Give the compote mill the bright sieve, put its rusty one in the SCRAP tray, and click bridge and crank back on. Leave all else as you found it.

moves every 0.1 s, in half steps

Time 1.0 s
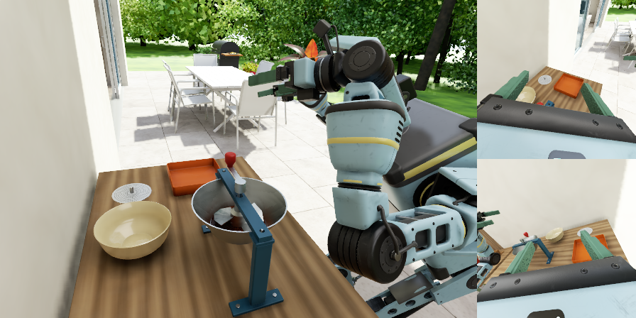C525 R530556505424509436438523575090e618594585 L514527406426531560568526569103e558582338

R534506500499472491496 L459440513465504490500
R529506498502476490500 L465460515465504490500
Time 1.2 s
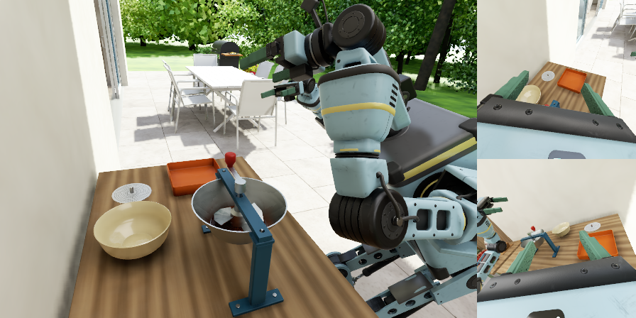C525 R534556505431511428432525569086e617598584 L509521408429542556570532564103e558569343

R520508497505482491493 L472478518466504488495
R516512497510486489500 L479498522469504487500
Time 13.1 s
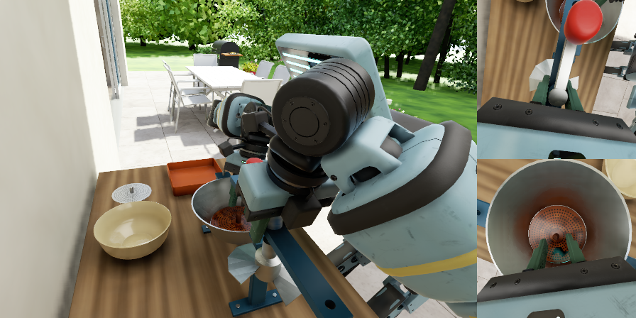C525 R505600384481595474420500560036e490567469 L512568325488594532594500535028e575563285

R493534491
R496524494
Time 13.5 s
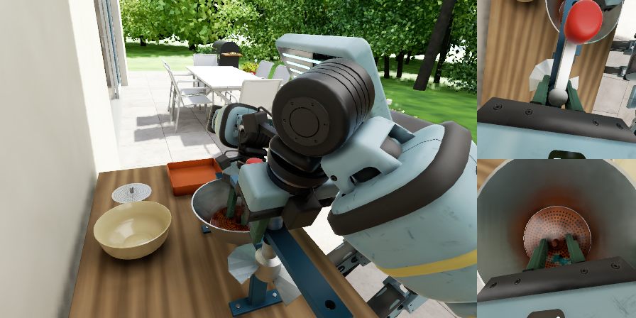C525 R504605382481595474420500560036e489570468 L512568325488594532594500535028e575563285

hold
R500500500500500500467
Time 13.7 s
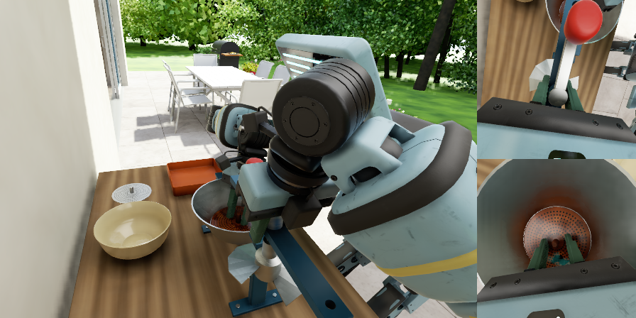C525 R504605382481595474420500560033e489570468 L512568325488594532594500535028e575563285

R500500500
hold
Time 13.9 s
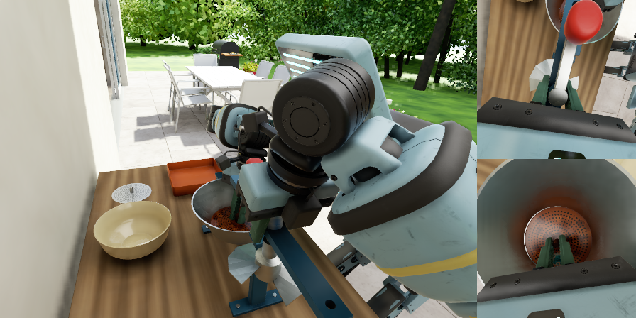C525 R504605382481595474420500560013e489570468 L512568325488594532594500535028e575563285

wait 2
R499500502500500500500
hold
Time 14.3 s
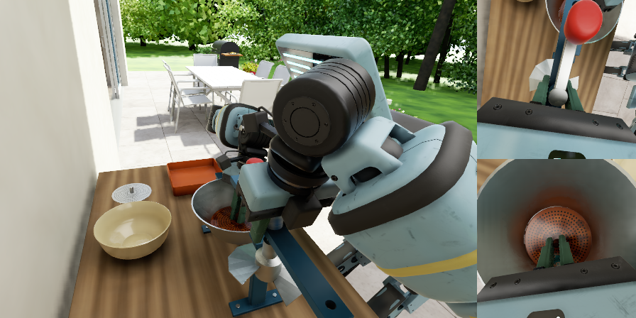C525 R504605382481595474420500559012e489570468 L512568325488594532594500535028e575563285

hold
R499488502
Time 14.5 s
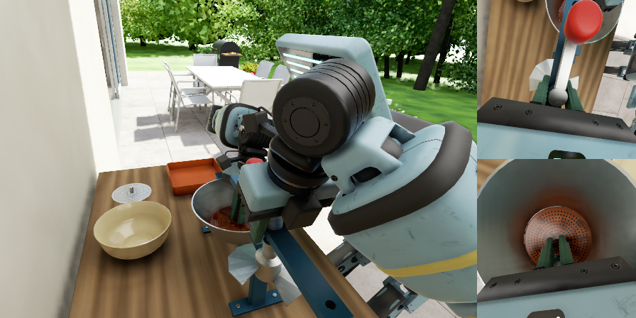C525 R504605382481595474420500559012e489570468 L512568325488594532594500535028e575563285

R499472502
R500446500
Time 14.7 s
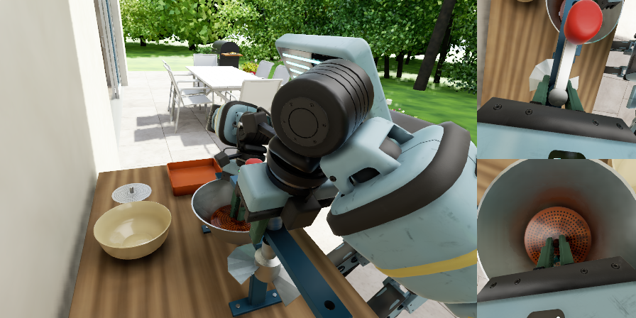C525 R503602382482595474420501560012e489570468 L512568325488594532594500535028e575563285

R499420502
R501412504e516450497
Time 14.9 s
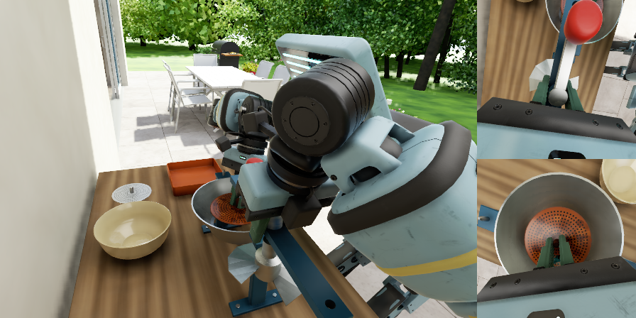C525 R504593382481595474420500560012e491565467 L512568325488594532594500535028e575563285

R495414513500504500500
R485426537500510500500
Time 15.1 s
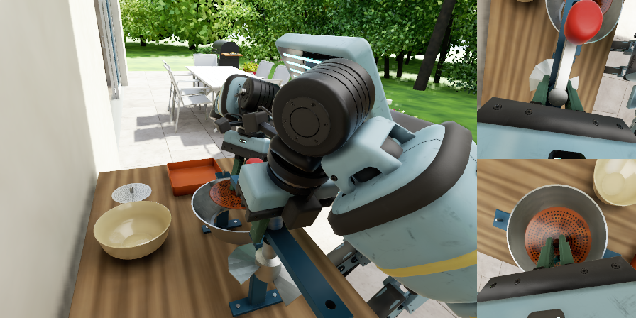C525 R503583384480595475421500562012e493560467 L512568325488594532594500535028e575563285

R473444565500516500500
R465468585500522500500
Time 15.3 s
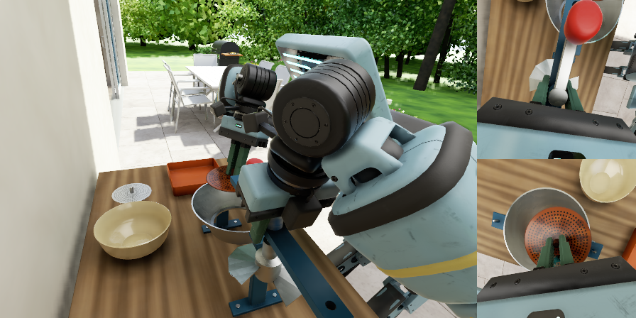C525 R499578392478595476426500567012e493557472 L512568325488594532594500535028e575563285

R461490596500526500500e504502584
R458500600500528500500e507508592
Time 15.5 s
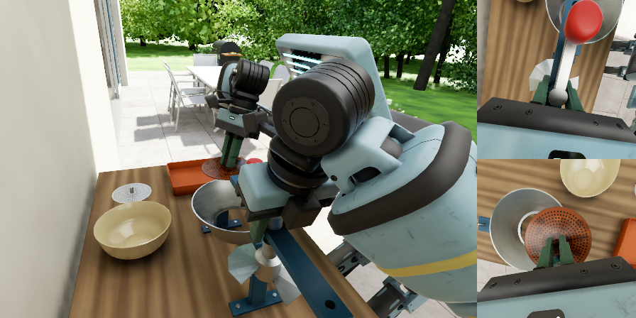C525 R495578403476595478433500574012e494558482 L512568325488594532594500535028e575563285

R458500600500528500500e511512587
R458504600500528500500e514518586
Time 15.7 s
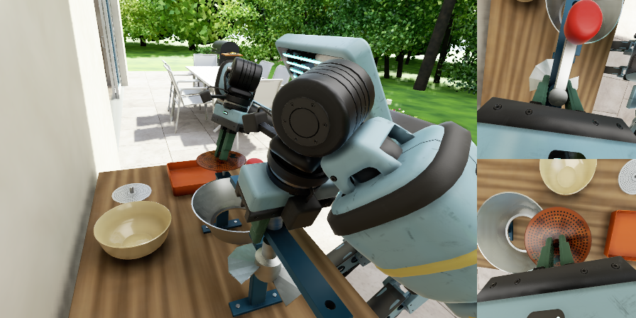C525 R490578414474594480441500581012e495559491 L512568325488594532594500535028e575563285

R460506600502528501500e517520583
R460512600503528499500e520524580
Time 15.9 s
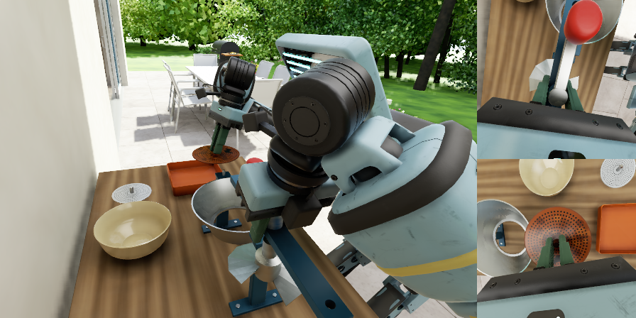C525 R486579425472595484450500587012e497562501 L512568325488594532594500535028e575563285

R458518598501528498500e524526575
R459524596500528500500e528532576
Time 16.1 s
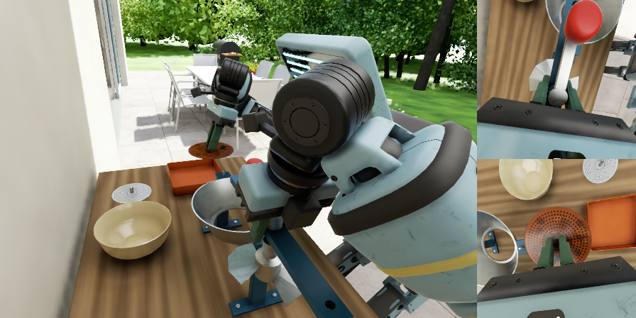C525 R481581436471595487460500591012e499565509 L512568325488594532594500535028e575563285

R461528596502528501500e531532573
R461532596502530501500e533534567
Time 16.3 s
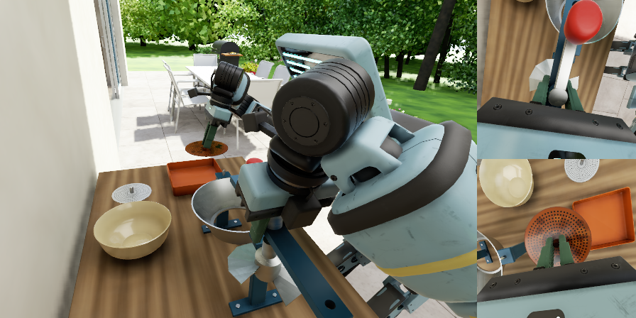C525 R477584446469595490470500595012e503568517 L512568325488594532594500535028e575563285

R462536595500530500500e536536564
R462538595500528500500e540536561
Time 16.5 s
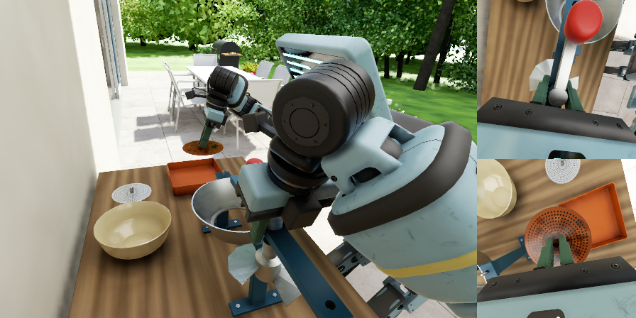C525 R473589456469595493481500598012e507572524 L512568325488594532594500535028e575563285

R462536593502528501500e540532555
R463540591502528501500e543528552
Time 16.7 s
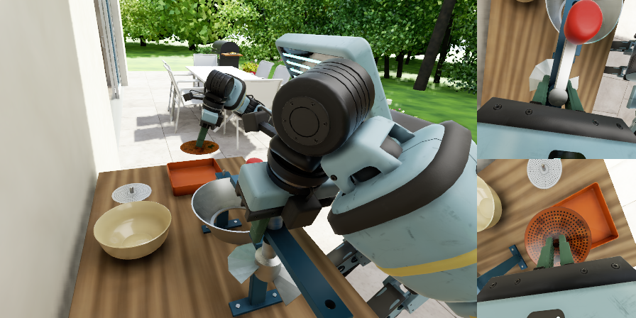C525 R469593467468595497491500600012e511576530 L512568325488594532594500535028e575563285

R464548587500528500500
R468560578500524500500
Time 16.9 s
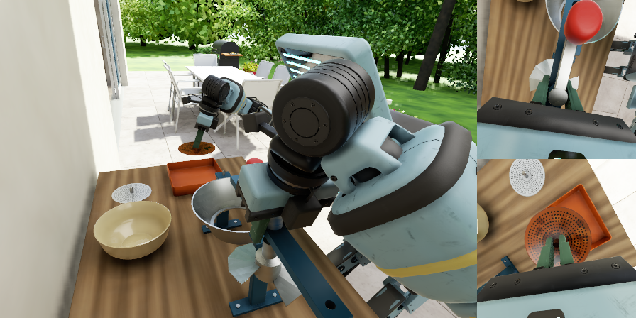C525 R465599476468595500502500600012e516579536 L512568325488594532594500535028e575563285

R475574563502520501500
R487582536
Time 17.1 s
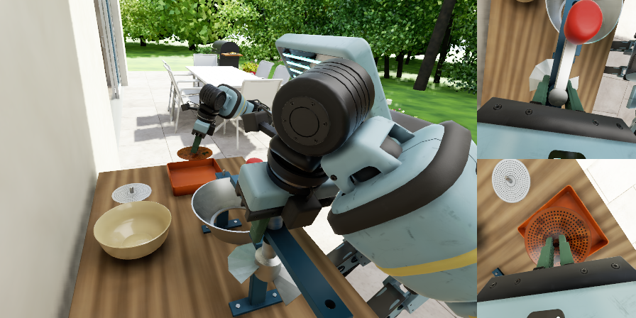C525 R463608482468595503508500600012e520582539 L512568325488594532594500535028e575563285

R495580513500504500500
R499560502
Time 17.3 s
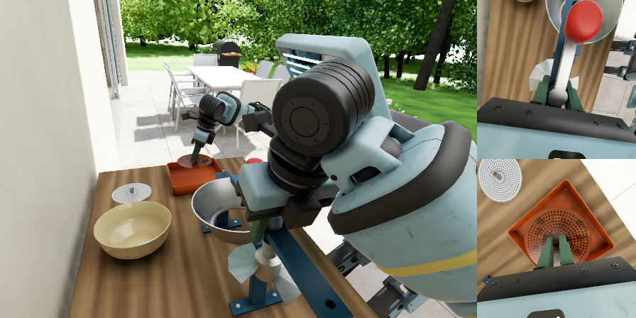C525 R462616482468595503509500600012e523585541 L512568325488594532594500535028e575563285

R502538501
R502516501
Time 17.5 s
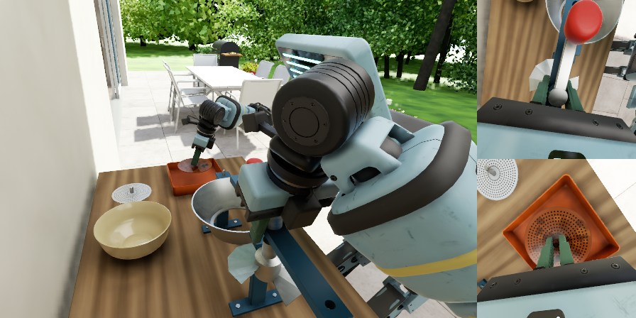C525 R462619483468595503509500600012e524586542 L512568325488594532594500535028e575563285

hold
hold
R501506498
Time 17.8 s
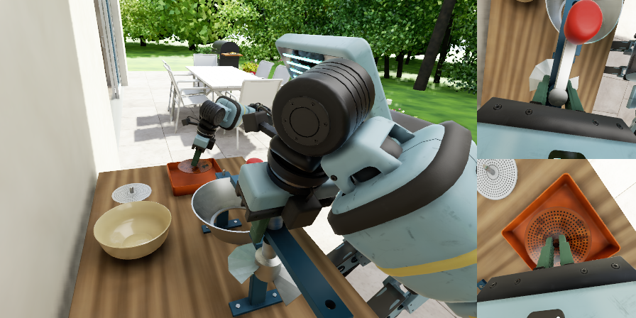C525 R463620483468595503509500600012e524586542 L512568325488594532594500535028e575563285

R500518500
R500536500
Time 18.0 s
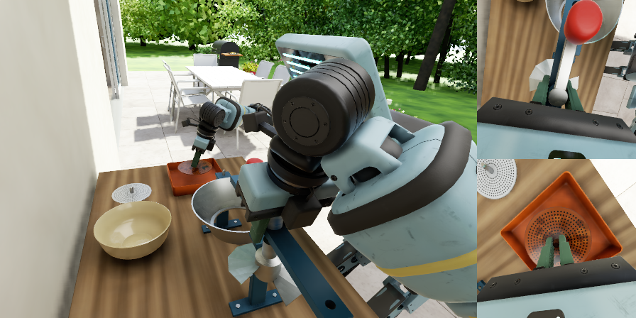C525 R462621482468595503508500600012e524587542 L512568325488594532594500535028e575563285

R500548500
R502550501
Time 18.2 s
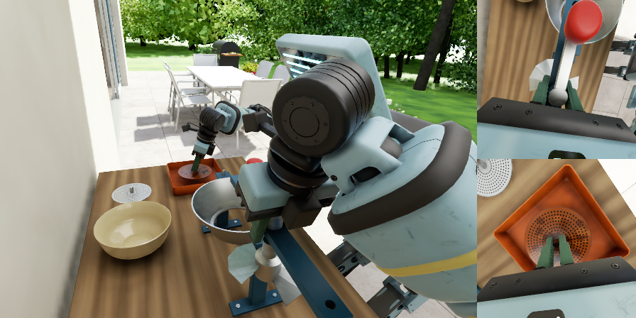C525 R462627482468595503508500600012e525588543 L512568325488594532594500535028e575563285

R501542503
R499532502
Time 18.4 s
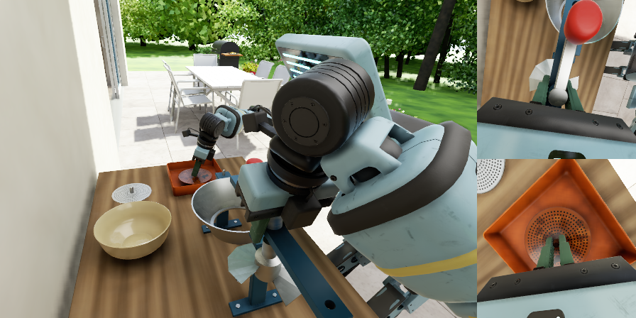C525 R462632482468595502508500600012e525589543 L512568325488594532594500535028e575563285

R500520500
hold
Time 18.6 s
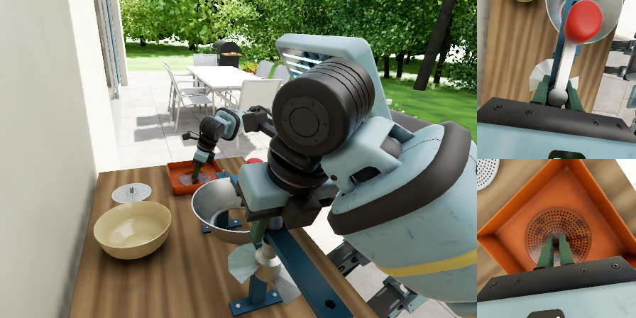C525 R462634482468595503508500600012e525589543 L512568325488594532594500535028e575563285

R502504501500500500500
hold
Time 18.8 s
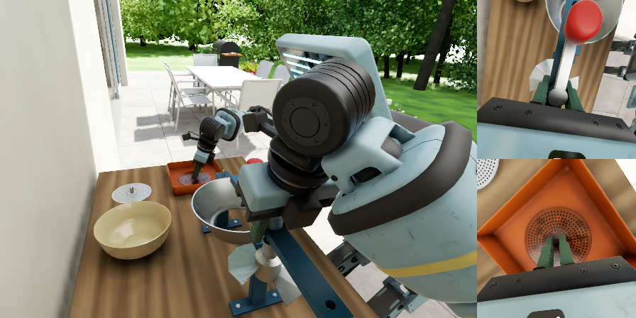C525 R462634482468595503508499600012e525589543 L512568325488594532594500535028e575563285

hold
R500498500500500500500
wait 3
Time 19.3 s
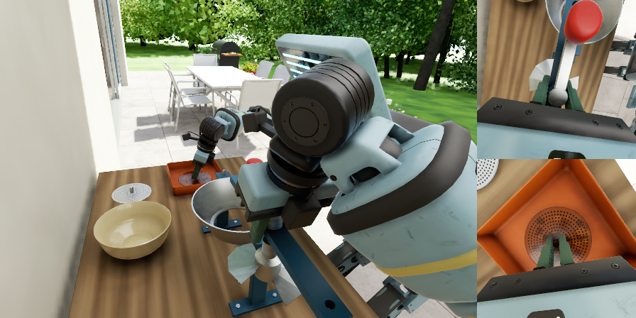C525 R462634482468595503508499600012e525589543 L512568325488594532594500535028e575563285

R500500500500500500526
hold
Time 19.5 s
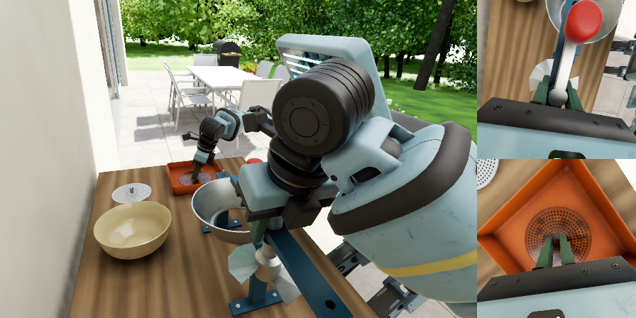C525 R462634482468595503508499600022e525589543 L512568325488594532594500535028e575563285

hold
hold
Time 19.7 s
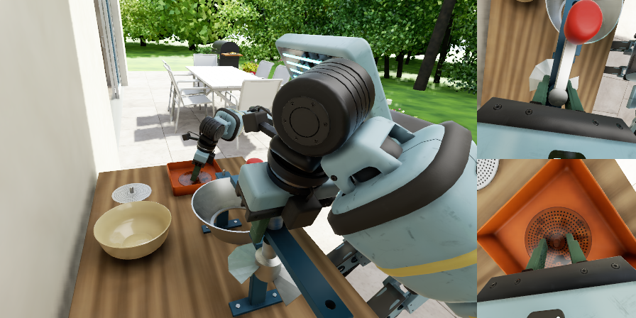C525 R462634482468595503508499600038e525589543 L512568325488594532594500535028e575563285

R502496501
R502486501
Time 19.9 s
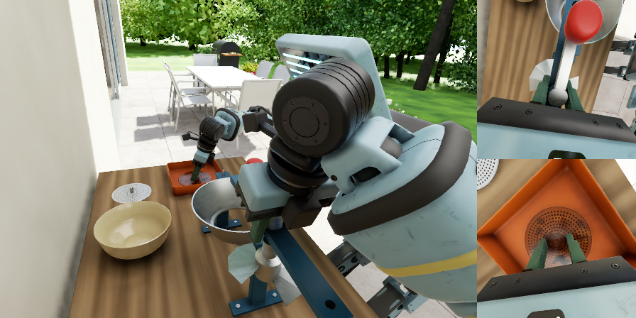C525 R462634482468595503508499600038e525589543 L512568325488594532594500535028e575563285

R502466501497500501504
R500438500
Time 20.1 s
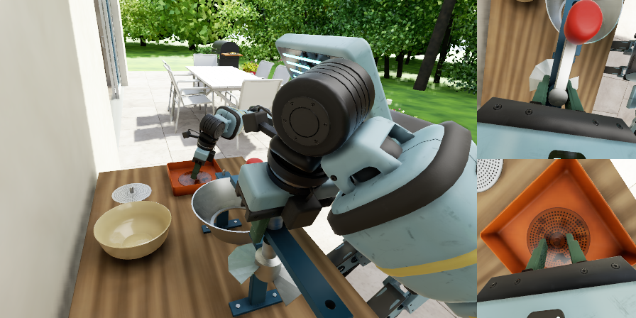C525 R463630482468595503508500600039e525589543 L512568325488594532594500535028e575563285

R491418495500500500506
R472412484500496500500
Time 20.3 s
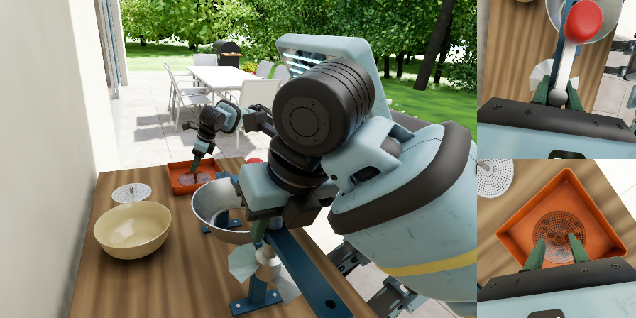C525 R462622482468595502508500600045e524587542 L512568325488594532594500535028e575563285

R449428471500494500500
R425462460501492503500
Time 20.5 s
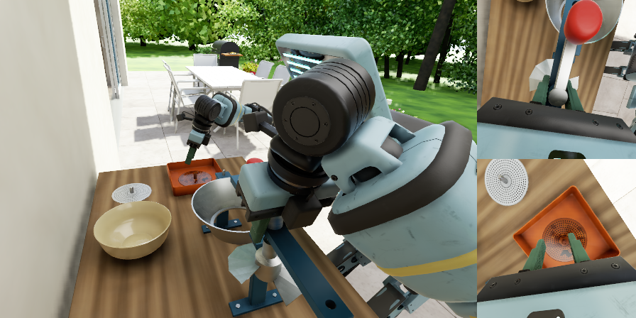C525 R456613479467595502506500600045e518585538 L512568325488594532594500535028e575563285

R409492450501488504500e438488442
R404504448501488504500e440490436
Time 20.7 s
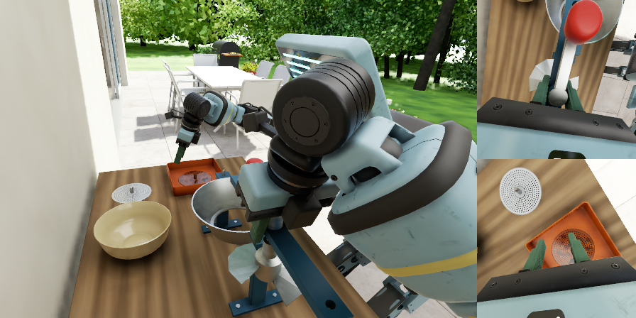C525 R447612474467594500502500600045e511584531 L512568325488594532594500535028e575563285

R404508448501490504500e446494436
R404516448501490504500
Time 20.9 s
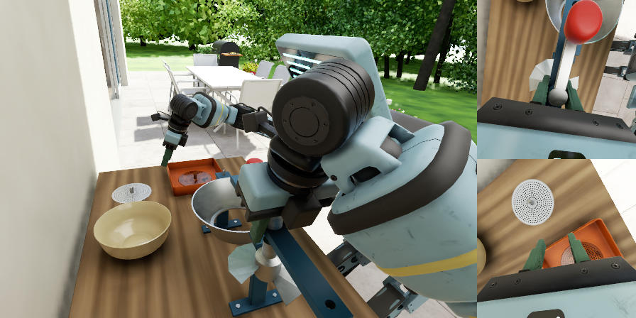C525 R436612468466594499498500600045e504583524 L512568325488594532594500535028e575563285

R409522452501490504504
R416532455501490504500
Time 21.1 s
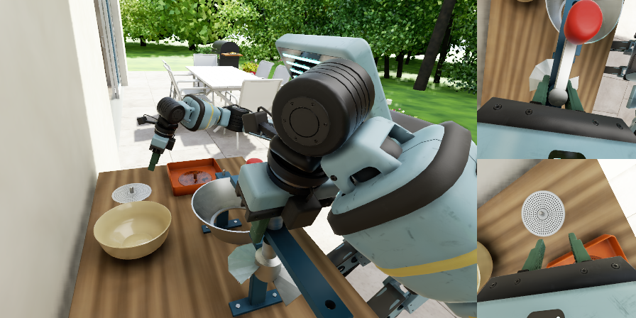C525 R426614463465594498494500600049e499584516 L512568325488594532594500535028e575563285

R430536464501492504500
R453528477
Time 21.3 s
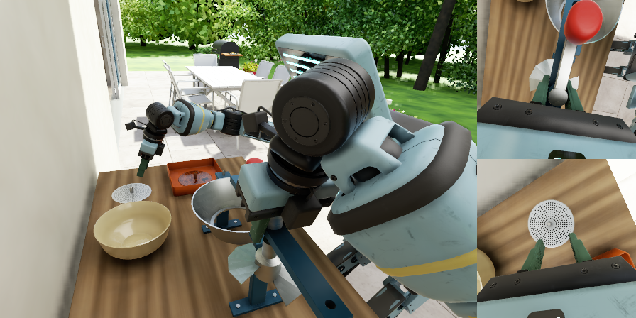C525 R417619458464593497490500600049e494585507 L512568325488594532594500535028e575563285

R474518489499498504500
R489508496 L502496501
